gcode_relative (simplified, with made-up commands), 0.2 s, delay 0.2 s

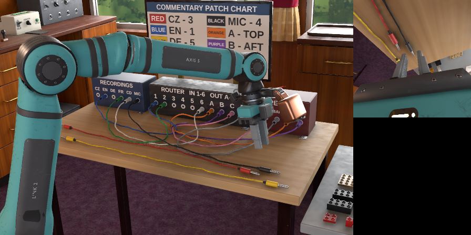R 710 -271 85, 1 -22 -98, 100 3 0, 24. Camera -293 -977 648, 64 68 -36, 71 -70 -5

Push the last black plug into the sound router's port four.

G91 G1 X-0.2 Y1.1 Z-0.4
